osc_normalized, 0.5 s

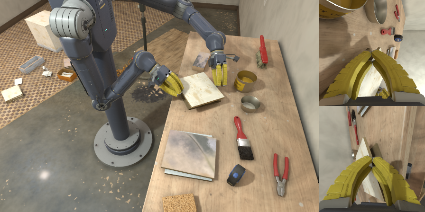R 489 -226 942, 80 -31 -52, -48 18 -86, 0. L 691 -152 941, 19 -79 -59, 12 -58 81, 0. Camera 493 -933 1640, -10 65 -75, 99 14 -1

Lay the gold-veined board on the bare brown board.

[-0.021, 0.139, -0.186, -0.008, -0.007, -0.049, 1.00, -0.004, 0.084, -0.193, 0.002, -0.006, -0.021, 1.00]
